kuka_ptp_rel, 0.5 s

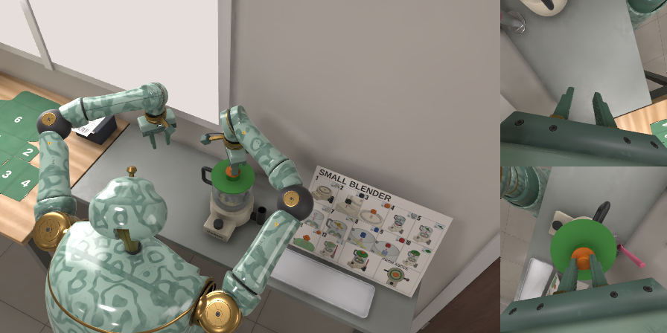R joints 130 16 -100 80 -100 114 -105, 523 -59 242, 0 1 -100, 77 64 0, 22. L joints 126 40 -101 91 147 -115 138, 535 218 204, 0 -1 -100, -76 65 -1, 36. Torso joints 252. Base. Camera -243 -409 1318, 58 22 -78, 42 -91 5

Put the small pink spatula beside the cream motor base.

R: PTP_REL {A1 1.50, A2 -0.09, A3 -0.16, A4 -0.98, A5 0.48, A6 1.44, A7 -1.49}
R: GRIP(36.0)
L: PTP_REL {A1 -0.01, A2 0.03, A3 0.00, A4 0.06, A5 -0.02, A6 0.02, A7 0.02}
